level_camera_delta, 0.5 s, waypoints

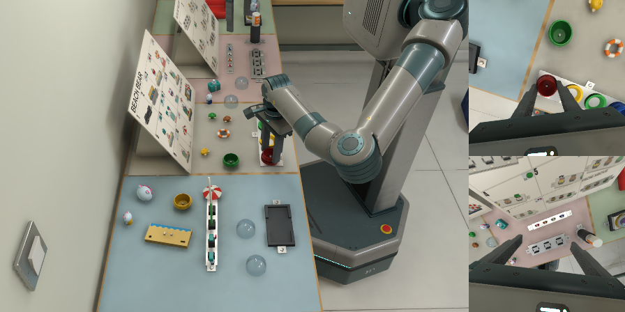R 23 875 1560, 0 100 -1, 46 1 89, 128. L 123 1032 1011, 0 100 0, -52 0 85, 51. Base. Camera 1061, 1 72 69, 100 -1 0

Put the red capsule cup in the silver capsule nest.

R500500500 L500500501500500500517
